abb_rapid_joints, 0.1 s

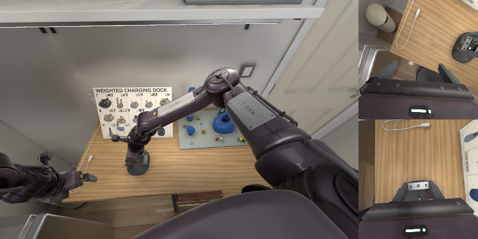R joints 90 13 -120 88 -31 -2 -87, 495 86 59, 16 45 -88, 95 -32 1, 56. L joints 114 67 -130 128 -63 -15 145, 412 270 135, 24 0 -97, 0 -100 0, 110. Torso joints 865. Base. Camera 129 -29 674, 61 -27 -75, -40 -92 0
T_ROB_R: MoveAbsJ [89.6,13.2,-120.2,88.4,-31.1,-2.0,-86.6], vmax, fine, tool0;
T_ROB_R: g_MoveTo 55.7;
T_ROB_L: MoveAbsJ [114.3,67.4,-129.7,127.7,-62.8,-14.9,145.3], vmax, fine, tool0;
T_ROB_L: g_MoveTo 110.0;
Set_torso [865.4];
Set_base [0.0,0.0,0.0];

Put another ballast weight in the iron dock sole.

T_ROB_R: MoveAbsJ [89.4,13.2,-120.3,88.2,-30.8,-2.0,-86.8], vmax, fine, tool0;
T_ROB_R: g_MoveTo 45.7;
Set_base [0.0,-0.1,0.0];
